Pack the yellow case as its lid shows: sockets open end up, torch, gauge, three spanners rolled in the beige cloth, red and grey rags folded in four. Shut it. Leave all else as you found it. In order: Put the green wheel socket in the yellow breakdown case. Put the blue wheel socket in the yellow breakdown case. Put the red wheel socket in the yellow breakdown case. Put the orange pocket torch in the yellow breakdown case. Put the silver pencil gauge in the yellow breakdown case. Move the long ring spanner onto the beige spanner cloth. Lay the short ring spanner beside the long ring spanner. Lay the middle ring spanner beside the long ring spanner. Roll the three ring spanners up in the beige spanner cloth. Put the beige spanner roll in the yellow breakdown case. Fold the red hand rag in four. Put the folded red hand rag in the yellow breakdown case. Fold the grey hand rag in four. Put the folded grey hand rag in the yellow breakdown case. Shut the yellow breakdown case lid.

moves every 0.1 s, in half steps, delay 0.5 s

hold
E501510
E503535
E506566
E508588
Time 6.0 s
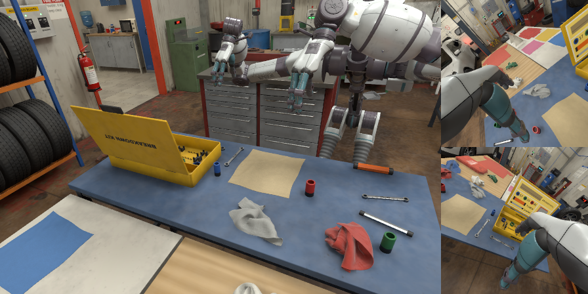C531 R501592568499600500443499418119t521486652i530630654m506630655e528618670 L557576438500600500557500582119t522514652i530370654m506370654e677557425

E508590
E506570
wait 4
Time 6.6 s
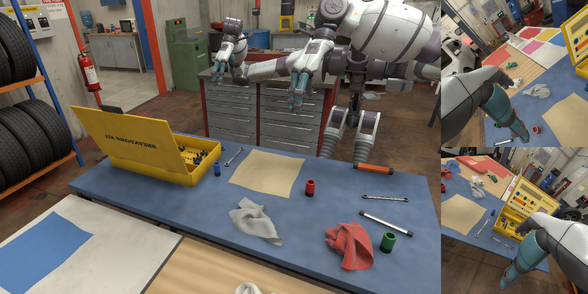C531 R501592568499600500443499418119t521486652i530630654m506630655e528618670 L557576438500600500557500582119t522514652i530370654m506370654e677557425

hold
hold
hold
B500499500
B500496501
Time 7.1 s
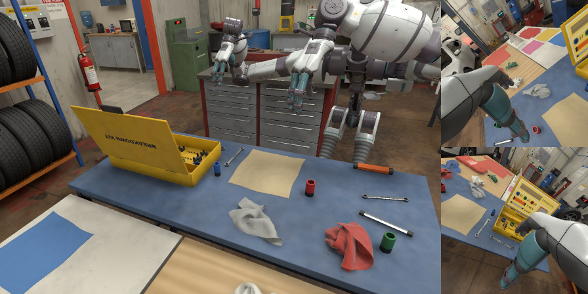C531 R501592568499600500443499418119t521486652i530630654m506630655e528618670 L557576438500600500557500582119t522514652i530370654m506370654e677557425

B499492502
B499488503
B499483504
B499479505
B498476507
B498473507
B498470508
B498467508
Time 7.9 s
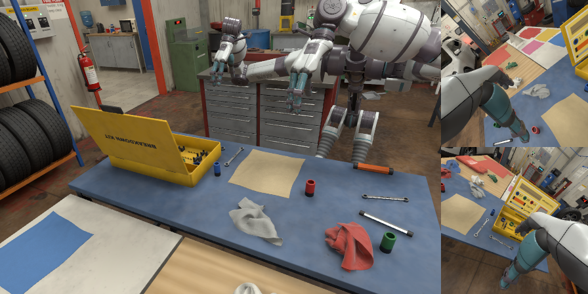C531 R499592569499600500443499418119t521486652i530630654m506630655e524618672 L555576440500600500557500582119t522514652i530370654m506370654e675557428

B498464509
B498462510
B498461510
B498460510
B497460510
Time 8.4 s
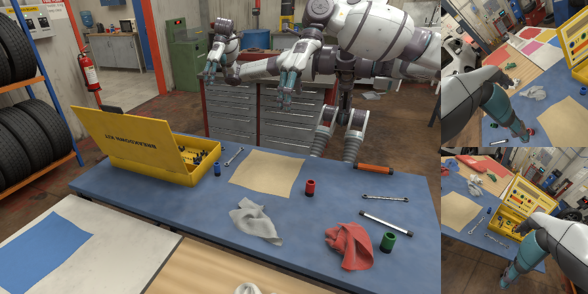C531 R490592573499600500445499416119t521486652i530630654m506630655e514618675 L549576444500600500555500584119t522514652i530370654m506370654e670557435

B497459511
B497459511
B498460510
B498461510
B498463510
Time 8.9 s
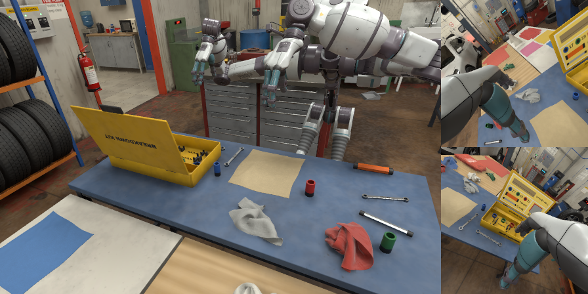C531 R473592579499600500448499414119t521486652i530630654m506630655e491618683 L537576453500600500552500586119t522514652i530370654m506370654e657557449

B498465509
B498467508
B498470508
B498473507
B498476506
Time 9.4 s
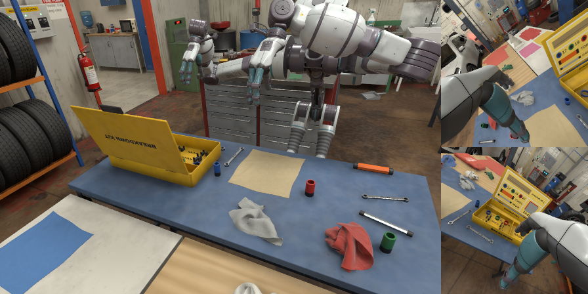C531 R459592584499600500451499413119t521486652i530630654m506630655e476618688 L527576460500600500549500587119t522514652i530370654m506370654e648557459

B499480505
B499484504
B499488503
B499492502
hold
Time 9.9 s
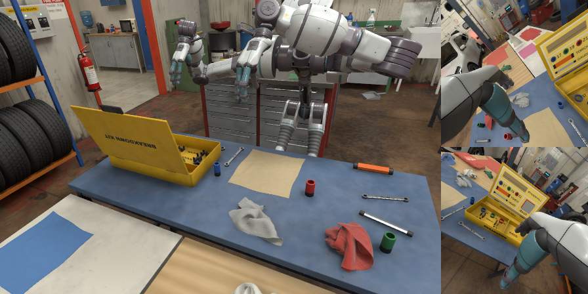C531 R445592588499600500454499411119t521486652i530630654m506630655e457618693 L517576466500600500546500589119t522514652i530370654m506370654e638557470

hold
hold
hold
hold
hold
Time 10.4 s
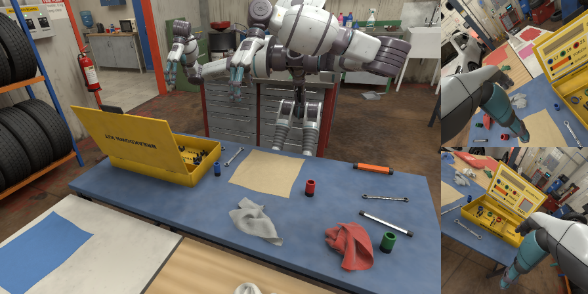C531 R439592590499600500455499411119t521486652i530630654m506630655e452618694 L513576469500600500545500589119t522514652i530370654m506370654e635557473

R502502493t500502501i500498501m500497500 L505502494t500498501i500502501m500503500
R506504485t500506501i500494501m500494500 L515506486t500494501i500506501m500506500
R513508470t500509501i500491501m500491500 L525514474t500491501i500509501m500509500
R518510457t500510501i500490500m500490500 L535518464t500490501i500510500m500511500
R524514442500498500500t500510500i500490500m500489500 L546524451500502500500t500490500i500510500m500511500
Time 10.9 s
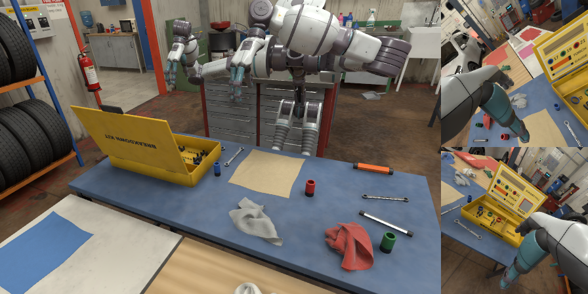C531 R440592589499600500455499411119t521486652i530630654m506630655e452618694 L514576468500600500545500589119t522514652i530370654m506370654e635557473

R528516434t500511500i500490500m500489500 L556526441t499489500i500510500m500511500e565522494
R532520426t500511500i500490500m500489500 L562532436t499489500i500510500m500511500e569522496
R532520422t500511500i500489500m500489500 L562530436t500489500i500511500m500511500
R533520421497498500500t500511500i500489500m500489500 L562532436500502500500t500489500i500511500m500511500
R533520421t500510500i500489500m500489500 L561532435t500490500i500511500m500511500
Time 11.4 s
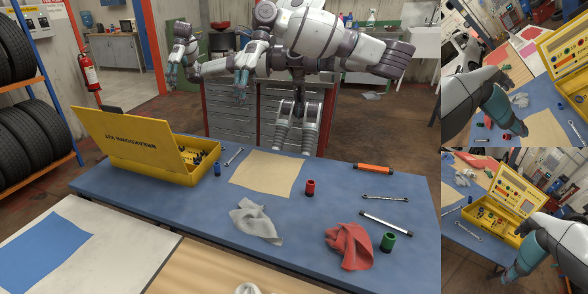C531 R442594583499600500455500411102t522497653i530618655m506620654e450613693 L519578463500600500545500589101t522503653i530382655m506381654e642561472

R533520421499498498500t500508500i500496500m500495500 L563532433t500492500i500504500m500505500
R532520419500498500500t500502500i500496500m500495500 L563532433t500498500i500504500m500504500e562522506
R532520419t500502500 L563532433t500498500e560522507
R533520421497498500500i500497500m500498500 L564532435500502500500i500503500e556522508
R533520421t500509499i500493499m500497499 L564534435t501492499i500507499m500504499e554526509
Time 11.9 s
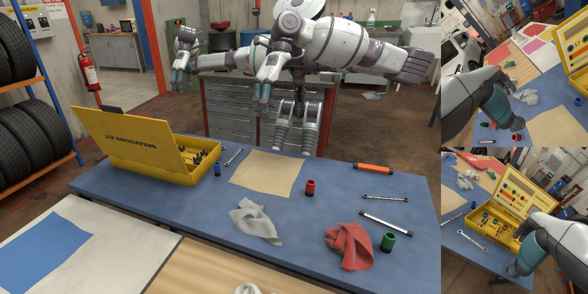C531 R450598566499600500456500410071t522512653i530603655m506604655e445598689 L533585448500600500546500589071t521488653i530397655m506396654e656567471

R532518419497498500500t500501500i500500499m499500500 L561526435t500499500i500501500m500501500e554516512
R534518418i500502500m500501500e494410422 L564532435i500499500
R532522419m500501500e498422417 L564536435500502500500
R532522419497498500500e501430414 L563534433t500501500i500498500
R532518419e506432411 L561528435
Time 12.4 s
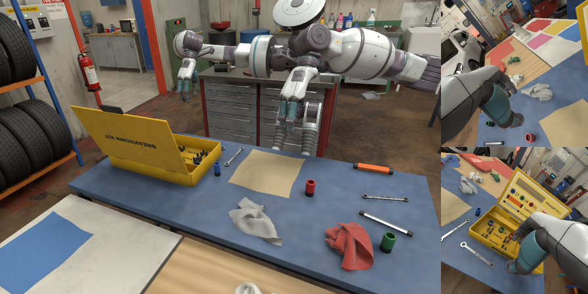C531 R458604545500600501458501409057t522519653i530596655m506596655e440573678 L549594431501600500547499588057t521481653i530404655m506404654e671574472

R532520419e507442405 L564530435
R532520419500498500500e508450404 L562532436498502501500
R532520419 L564530435
R533524421 L562536436
R530530423497498500500 L561538437
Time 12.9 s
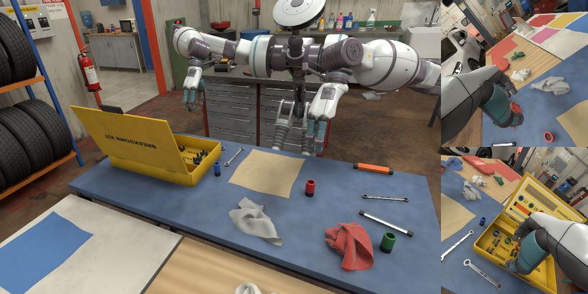C531 R467610523500600501459500409055t521520653i530596655m506596654e440546654 L567602413500600500549499587055t521480653i530405655m506405654e685579476

R528534427 L556542441
R524542432 L554550445e518514507
R522550436 L551556447
R519556438 L549562449
R520558440 L546566451
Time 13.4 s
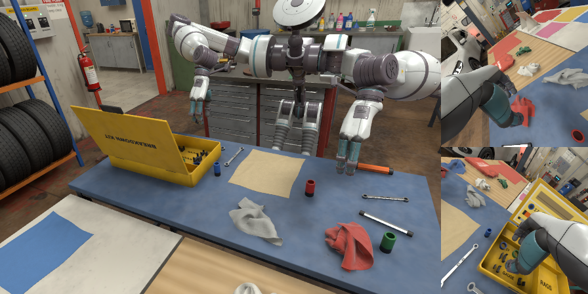C531 R475615504500600501460501408056t521520653i530596655m506596654e442536633 L581610398500600500549500587055t521480653i530404655m506405654e691583478

R520560443 L545568454
R518556447e508526434 L543566458
R514548455e501540447 L537556463
R509538466e494548462 L530546470
R505526476e495538474 L518532481
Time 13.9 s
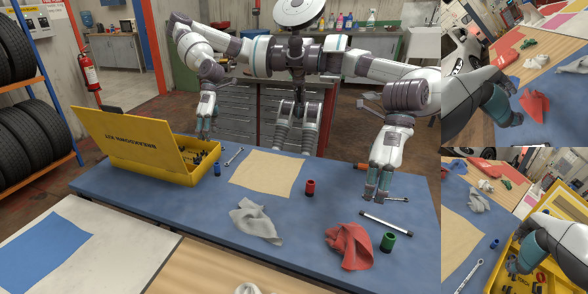C531 R482627485500600501461501408056t521520653i530596655m506596654e447535607 L596625382500600500549500587055t521480653i530404655m506405654e695590480

R504516485 L512520489
R502506493 L505508494
L503502498
L500498500500502500500
hold
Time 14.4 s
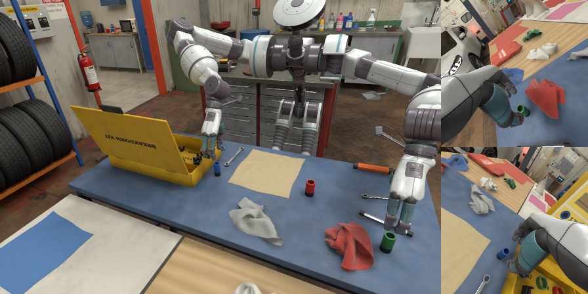C531 R486640473500600501461501408056t521520653i530596655m506596654e447543594 L605640373500600500549500587055t521480653i530404655m506405654e696595480

hold
R500508500t500503500i500498500m500499500 L498508501t500498500i500502500m500502500
R500516500t500505500i500495500m500496500 L498516501t500495500i500505500m500504500
R500528500 L497530500t500493499m500502499
R499536498i500498500m500500501 L496538501t500499500i500501500m500501500
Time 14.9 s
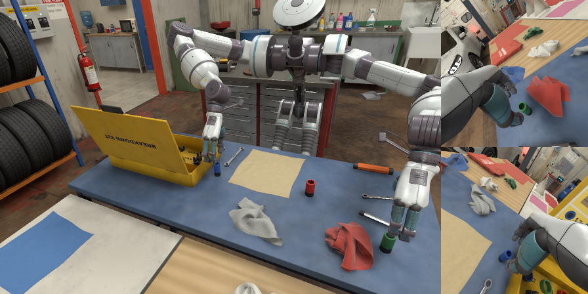C531 R486641472500600500461500408056t521520653i530596655m506596654e448544593 L607641371500600500550500587055t521480653i530404655m506405654e695595480

R500542500t500510498i500494499m500498500 L496544501t500499500i500501500e497512500
R498542501t500501500i500499500m500500501e490538493 L496542501t500492499i500506499m500504500e500508500
R498532501t500506499i500495499m500497499e486544501 L497530502t500500501i500501500m500501500
R498522501t500496501i500502501m500499500e487540502 L497520502t500501500m500501500
R500508500e492520503 L498508501
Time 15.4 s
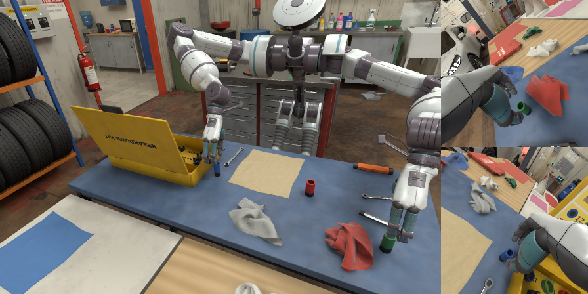C531 R486644472500600500461500408048t522524653i530592655m506593654e447546592 L606644372500600500550500587047t522476653i530408655m506408654e695596480

hold
Rt500498500i500501500
hold
Rt500503500i500496500m500498500 Lt500499500i500502500m500501500
Rt500505500i500494500m500495500 Lt500496500i500505500m500504500
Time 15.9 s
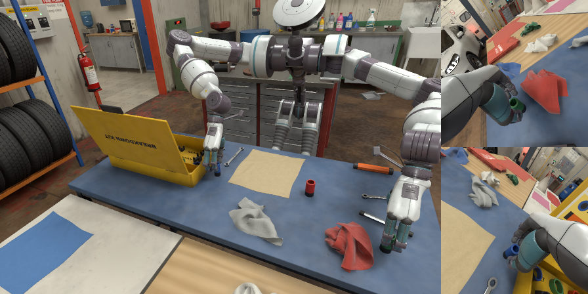C531 R486653472500600500461500408040t522529653i530588654m506591654e445554591 L605653372500600500550500587043t521473653i530410654m506409654e695599480

Rt500505500i500494500m500495500
Rt500505500i500493500m500495500 Lt500496500i500505500m500504500
Rt500504500i500494500m500495500 Lt500497500i500505500m500504500
Rt500504500i500493500m500495500 Lt500497500i500505500m500504500
Rt500504500i500493500m500495500 Lt500497500i500505500m500504500
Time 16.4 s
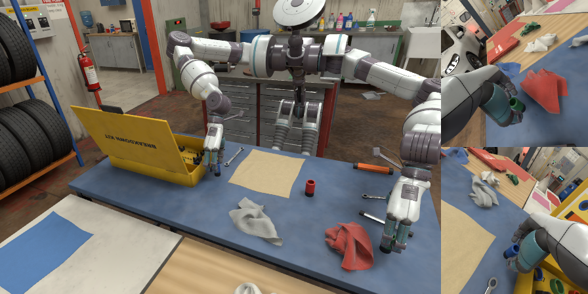C531 R486653472500600500461500408042t521527653i530589655m506590654e445555591 L605654372500600500550500587044t521474653i530410655m506410654e695599480

Rt500504500i500493500m500495500 Lt500496500i500505500m500504500
Rt500499500i500498499m500495500 Lt500496500i500501500m500504500
Rm500495500 Lt500496500i500499500m500504500
Rm500495500 Lt500496500m500504500
Rt500501500m500495500 Lt500499500i500503500m499500500
